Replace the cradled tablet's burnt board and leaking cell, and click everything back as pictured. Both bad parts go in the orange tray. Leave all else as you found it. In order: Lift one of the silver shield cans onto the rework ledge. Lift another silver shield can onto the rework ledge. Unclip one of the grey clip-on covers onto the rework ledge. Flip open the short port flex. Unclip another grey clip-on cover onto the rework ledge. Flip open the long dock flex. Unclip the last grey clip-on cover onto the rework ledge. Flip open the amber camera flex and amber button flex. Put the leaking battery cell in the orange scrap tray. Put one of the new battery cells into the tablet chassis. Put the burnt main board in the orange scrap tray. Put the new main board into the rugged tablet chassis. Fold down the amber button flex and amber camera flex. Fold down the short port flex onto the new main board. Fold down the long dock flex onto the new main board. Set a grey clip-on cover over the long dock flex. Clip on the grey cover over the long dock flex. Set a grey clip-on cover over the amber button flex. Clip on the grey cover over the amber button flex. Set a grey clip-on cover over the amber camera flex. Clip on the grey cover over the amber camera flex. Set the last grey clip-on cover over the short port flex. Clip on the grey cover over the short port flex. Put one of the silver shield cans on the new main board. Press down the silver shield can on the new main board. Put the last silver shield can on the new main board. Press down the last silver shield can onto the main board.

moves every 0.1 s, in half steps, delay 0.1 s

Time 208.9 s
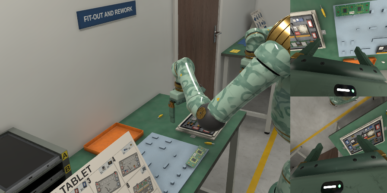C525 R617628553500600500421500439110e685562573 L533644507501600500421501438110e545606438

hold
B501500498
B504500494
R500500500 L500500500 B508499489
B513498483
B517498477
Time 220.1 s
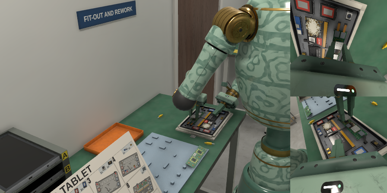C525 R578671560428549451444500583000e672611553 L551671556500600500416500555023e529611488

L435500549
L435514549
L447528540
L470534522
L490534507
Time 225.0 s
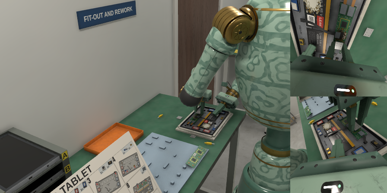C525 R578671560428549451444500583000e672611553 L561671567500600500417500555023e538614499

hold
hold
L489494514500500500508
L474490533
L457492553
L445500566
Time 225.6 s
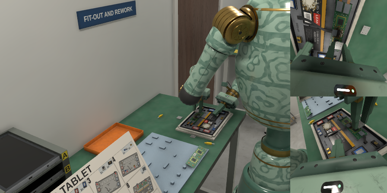C525 R578671560428549451444500583000e672611553 L558670572500600500417500555023e537612504

L447512565
L456526554
L473534532
L490534513
L499526502
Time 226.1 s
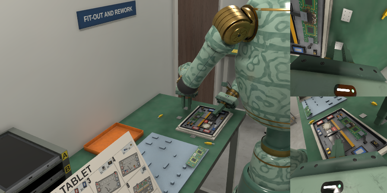C525 R578671561428549451444500583000e672611553 L547676585500600499416500555023e539608515

L500516500
L500508500
L500504500500500500510
L501500498500500500508
hold
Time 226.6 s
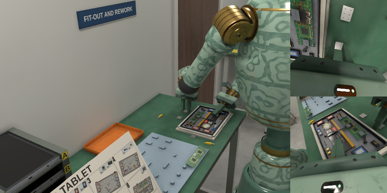C525 R578671560428549451444500583000e672611553 L547679585500600500417500555032e539608515

hold
hold
hold
L499482502
L502462497
L521454483
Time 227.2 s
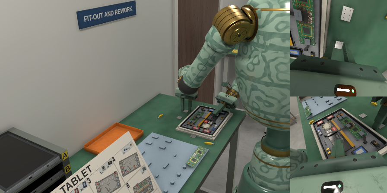C525 R578671560428548451444500583000e672611553 L547676585500600500416500555031e539608515

L543458467500500500497
L561474453
L567494445498500499497
L554506456
L536510472498500499497
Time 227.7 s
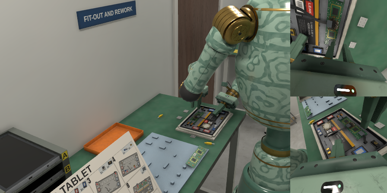C525 R579671560428549451444500583000e672611553 L561669574500600501416499555025e540613504

L521508486
L509504494
L502502497
hold
hold
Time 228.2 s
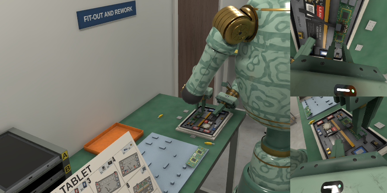C525 R578671560428549451444500583000e672611553 L564671572500600500416500555022e541614503

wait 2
L500510500
L500518500500502500500
L500518500
L500512500
hold
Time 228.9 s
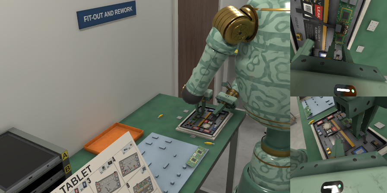C525 R578671560428549451444500583000e672611553 L564674572500600500417500556022e541614503

hold
L500500500500500500495
hold
hold
hold
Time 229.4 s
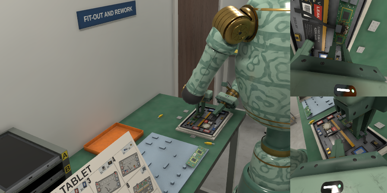C525 R578671560428549451444500583000e672611553 L564674572500600500417500556017e541614503

L500500500500500500497
hold
L500500500500500500493
hold
hold
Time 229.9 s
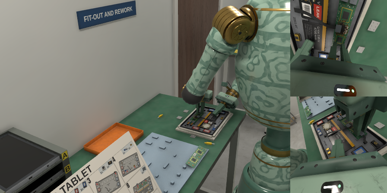C525 R578671560428549451444500583000e672611553 L564674572500600500417500556013e541614503

L500492500
L500484500500500500494
L500484500
L500488500
hold
hold
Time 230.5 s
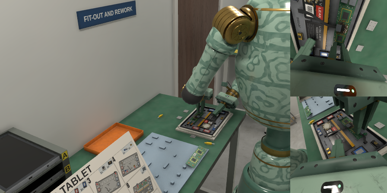C525 R578671560428549451444500583000e672611553 L564671572500600500417500556013e541614503

hold
L489494517500500500508
L478490536
L465492559
L456500574
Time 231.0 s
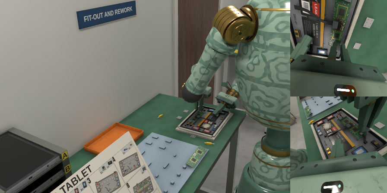C525 R578671560428549451444500583000e672611553 L561670577500600500417500556014e541612509

L453512575
L461524564
L476534537
L492536514
L497528500
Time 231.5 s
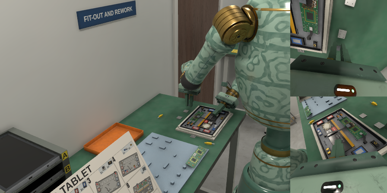C525 R578671561428549451444500583000e672611553 L552676592500600500417500556014e543606522

L500516500
L500508500
L500502500500500500510
L500502500500500500507
hold
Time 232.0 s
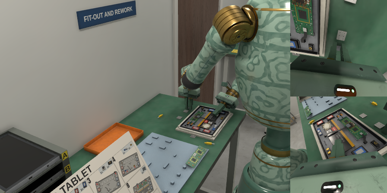C525 R578671560428549451444500583000e672611553 L552679592500600500417500556024e544606522

L500500500
hold
hold
hold
L498480499
L501458496
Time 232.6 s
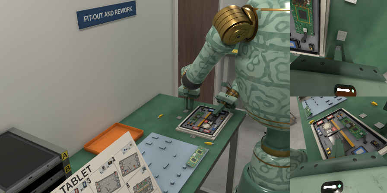C525 R578671560428548451444500583000e672611553 L552677592500600500417500556021e543606522

L515454474
L532462449500500500497
L545478428
L548494421
L540506435497500500497
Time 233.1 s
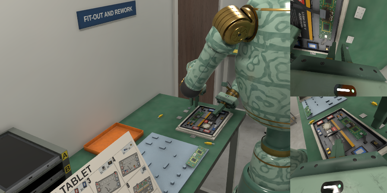C525 R578671560428548451444500583000e672611553 L560669578500600501417499556018e540612508

L526510457
L514508478
L506504492498500499500
L502502497
hold
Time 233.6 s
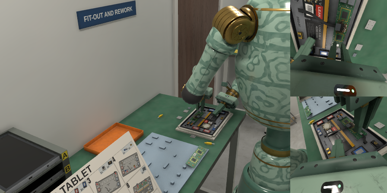C525 R578671560428549451444500583000e672611553 L564671572500600500417500556015e541614503

hold
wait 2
L500510500
L500518500
L501518498
L501512498
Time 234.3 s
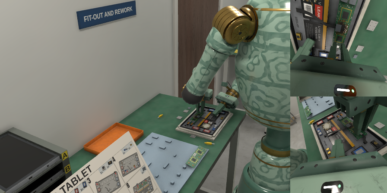C525 R578671560428549451444500583000e672611553 L564674572500600500417500556015e541614503

L500506500500498500500
hold
hold
L500500500500500500494
hold
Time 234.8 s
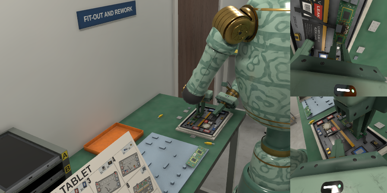C525 R578671560428549451444500583000e672611553 L564674572500600500416500555008e542614503

hold
hold
L500502500500500500495
hold
L500500500
L500496500502500501500
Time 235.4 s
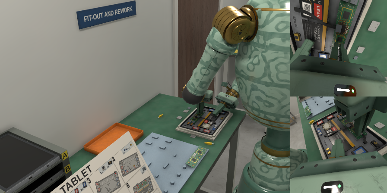C525 R578671560428549451444500583000e672611553 L564674572500600500416500555007e542614503

L500492500502502504500
L502484501505502506500
L505476504508504509500
L508476509507506510500
L513476513507508510500
